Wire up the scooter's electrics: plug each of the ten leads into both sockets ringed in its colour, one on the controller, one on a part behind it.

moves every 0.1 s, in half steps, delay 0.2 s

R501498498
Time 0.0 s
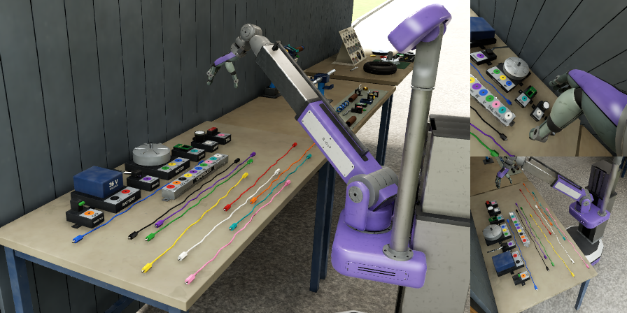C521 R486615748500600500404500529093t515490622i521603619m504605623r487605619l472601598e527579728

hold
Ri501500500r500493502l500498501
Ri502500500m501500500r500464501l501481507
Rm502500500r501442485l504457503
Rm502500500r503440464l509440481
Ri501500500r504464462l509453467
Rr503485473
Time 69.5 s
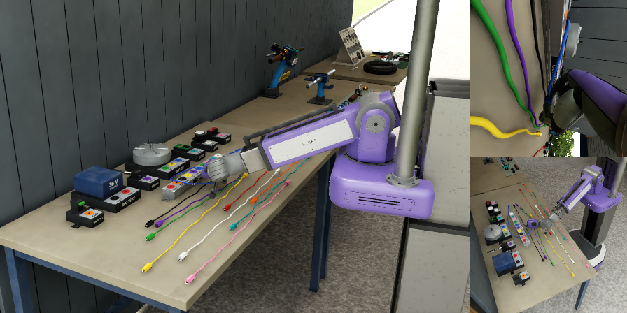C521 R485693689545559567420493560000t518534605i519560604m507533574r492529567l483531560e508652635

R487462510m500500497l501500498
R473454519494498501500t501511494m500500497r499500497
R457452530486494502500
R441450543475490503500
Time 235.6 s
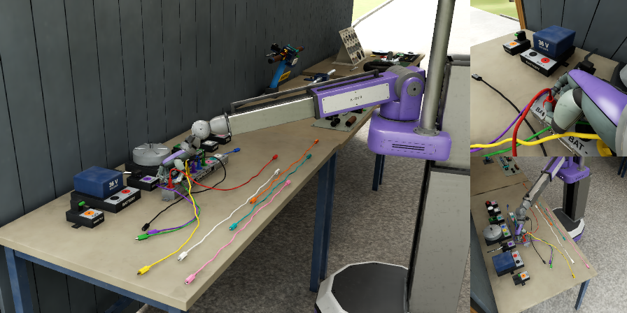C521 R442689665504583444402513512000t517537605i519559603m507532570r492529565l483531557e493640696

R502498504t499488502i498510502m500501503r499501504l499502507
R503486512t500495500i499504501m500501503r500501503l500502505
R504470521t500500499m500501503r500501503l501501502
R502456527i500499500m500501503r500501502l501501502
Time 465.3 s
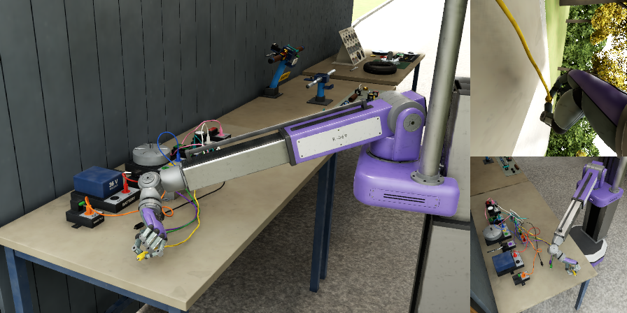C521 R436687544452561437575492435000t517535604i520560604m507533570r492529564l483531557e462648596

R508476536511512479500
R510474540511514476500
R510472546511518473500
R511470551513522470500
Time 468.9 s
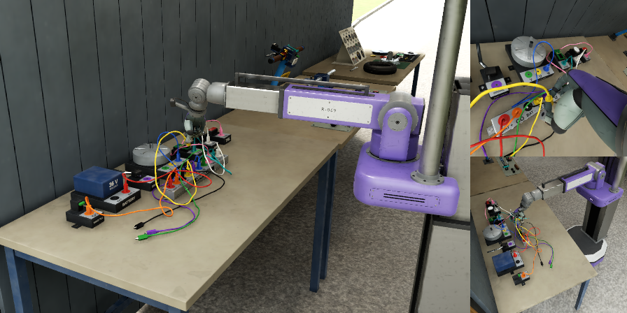C521 R455657686483597480496519598000t517536605i519559604m507533570r492529564l483531556e493604661

R479514567517554521500
R475512562514546521500
R473512552513540520500
R473512545513534520500
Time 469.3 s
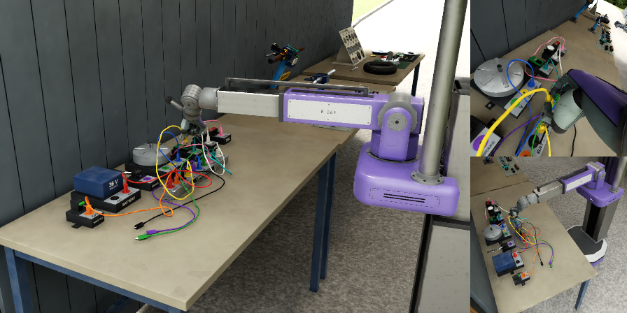C521 R451659703465594503537511592000t517536605i519559604m507533570r492529564l483531556e485610666

R471512538513528520500t501519482i503484491
R472512534511526519500t500515486i502488495m500499499l500500499
R474512528511522516500t499510490i501492497r500499498
R477510520509516515500t500510491m500500499
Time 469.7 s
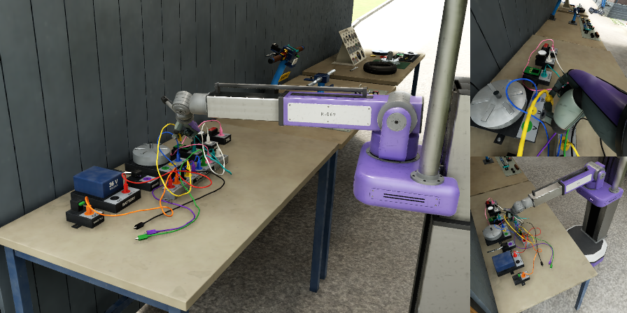C521 R444662713455587521558511581000t517536605i519559604m507533570r492529564l483531556e477615670

R479510517507514513500t500509491i502490495r499500499l501500501
R483512512507512510500
R488520509505508506500
R494530505504506505500t500508494i502489494
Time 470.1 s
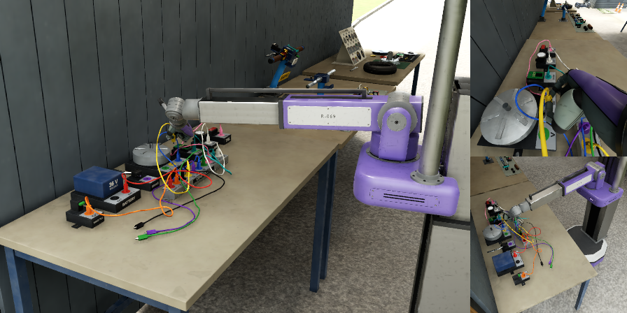C521 R438664718449580532567513573000t516538603i518561606m507532569r492528563l483531555e471620672

R498544503
R499554502
R502556501
R502550501
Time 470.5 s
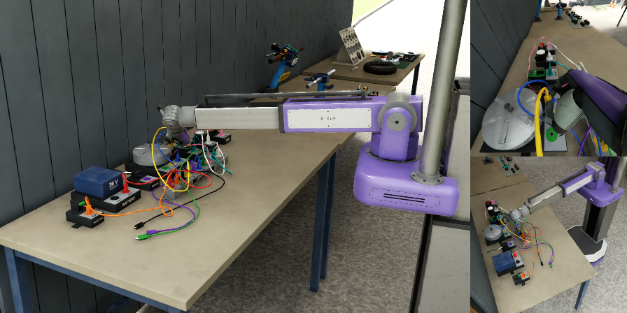C521 R436671720448577537570514570000t515537602i518561606m507532569r492529563l483531556e468627672

R503536500
R503522500
hold
Rt501507495i502489493m500500501
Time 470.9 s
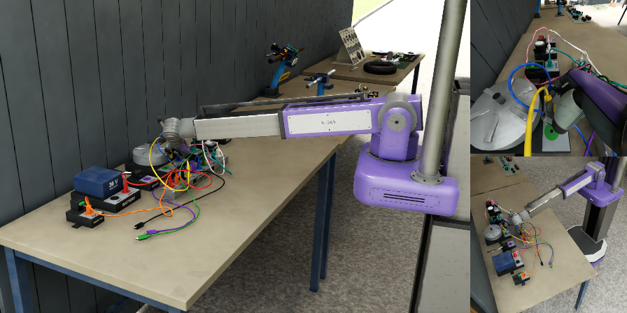C521 R435682720448577537570514570000t515537602i518561606m507532569r492529563l483531556e467637672

R502498501
hold
hold
R503498500
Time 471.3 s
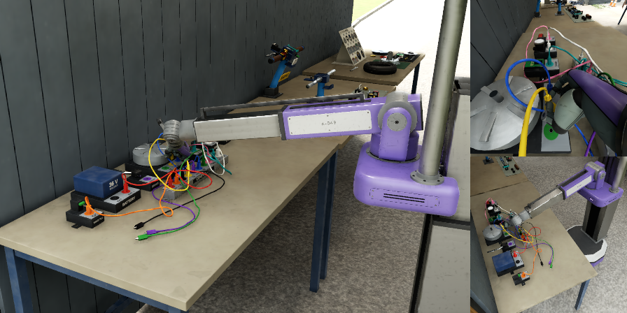C521 R435683720448577537570514570000t516537602i518561605m507532570r492529563l483531556e467638672

hold
hold
hold
hold
hold
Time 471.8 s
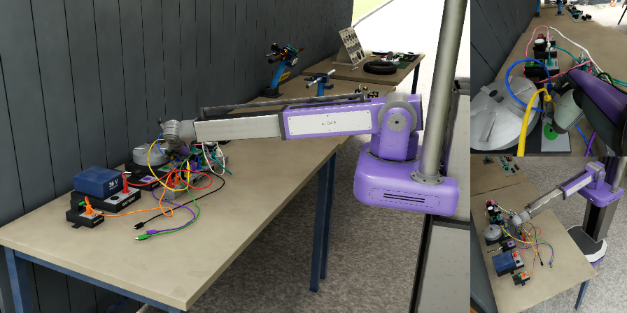C521 R435683720448577537570514570000t516537603i518560605m507532570r492529563l483531556e467638672

hold
R503500500502500501500
R504504498503500502500
R505510496
R504512498504500501500
R501512498
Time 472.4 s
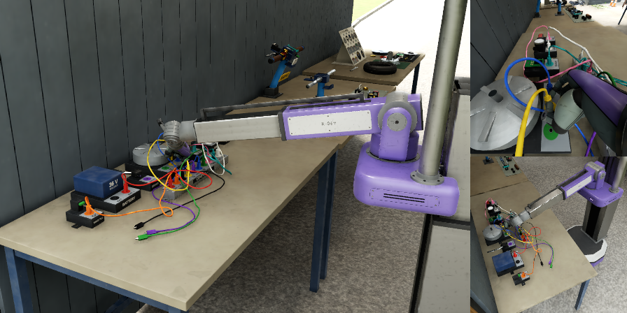C521 R436684720447576538570513570000t516537603i518560605m507532570r492529563l483531556e468639671

R501510498t503508496i502489493
R501508498
R501506498
R503504500t502511494i503488493
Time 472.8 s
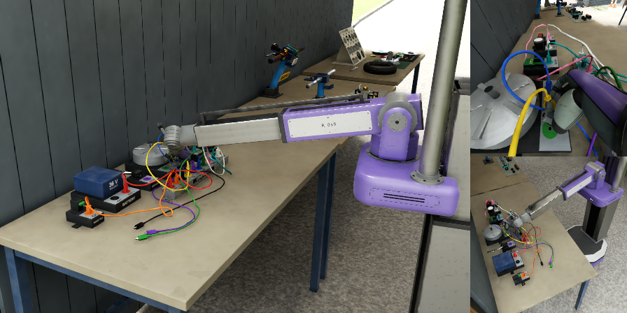C521 R436686719447575539570512571000t516537603i519560604m507532570r492529563l483531556e468642670

R504504501t502514492i503487492
R505504504t502516490i503485491
R504504505t502518488i503484489
R501506506t502521486i504482488
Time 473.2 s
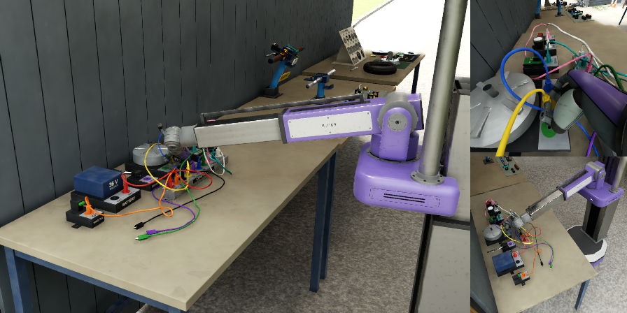C521 R436687719447575539570512571000t518536604i519558603m507532570r492529563l483531556e468643670

R499506504t503522484i504482487
Rt503523483
Rt503525481i504484489
hold
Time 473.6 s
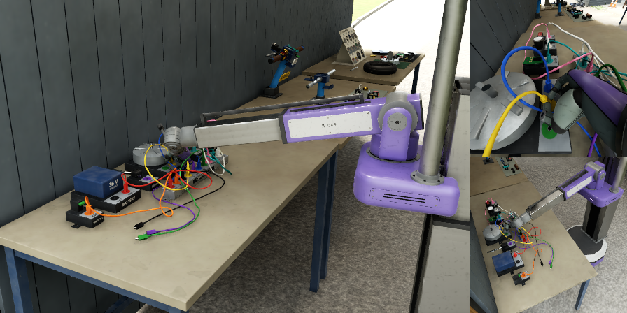C521 R436688720447575539570512571000t518535607i520555601m507532570r492529563l483531556e468643671

Rt503526479i503487492
Rt502518487i500496502m500500499r500500499
Rt502511493i499501508
Rt503512492i499500508
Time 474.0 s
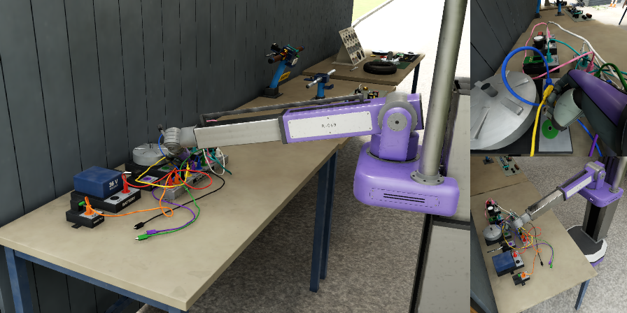C521 R436688720447575539570512571000t518548600i523540588m507532570r492529563l483531556e468644671

Rt504516487i500497503l500500501
Rm500500501
hold
Rt505512490l500500501
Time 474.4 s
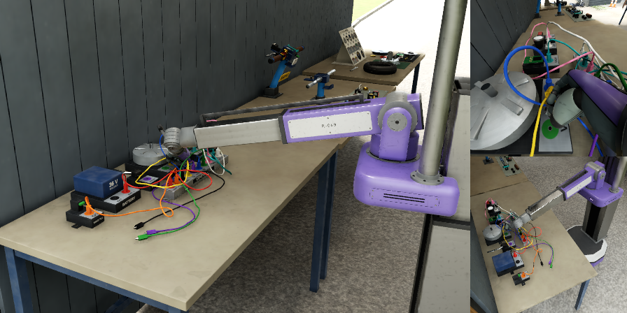C521 R436688720447575539570512570000t516549602i523539590m507532569r492529563l483531556e468644671

hold
Ri500499502
Ri500498502
hold
